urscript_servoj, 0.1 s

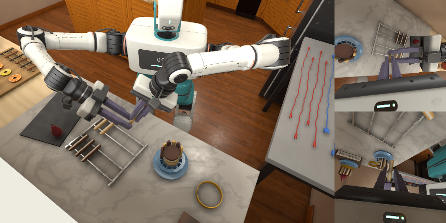R joints 116 57 -103 110 -39 56 131, 419 -73 1045, 0 77 -64, -100 0 0, 27. L joints 130 22 -106 92 -40 65 62, 421 -46 1085, 0 -47 -88, 0 -88 47, 9. Torso joints 288. Base. Camera 812 98 1618, -63 -6 -77, -15 99 5
servoj([2.0230, 1.0012, -1.8053, 1.9165, -0.6795, 0.9809, 2.2906]) # right
rq_move(201) # right
servoj([2.2726, 0.3852, -1.8438, 1.6025, -0.7020, 1.1393, 1.0782]) # left
rq_move(238) # left
set_torso([0.288])
set_base([0.000, 0.000, 0.0000])

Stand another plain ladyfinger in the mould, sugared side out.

servoj([2.0303, 1.0108, -1.7992, 1.9079, -0.6716, 1.0026, 2.2873]) # right
servoj([2.2743, 0.3884, -1.8442, 1.6069, -0.7034, 1.1385, 1.0788]) # left
rq_move(242) # left
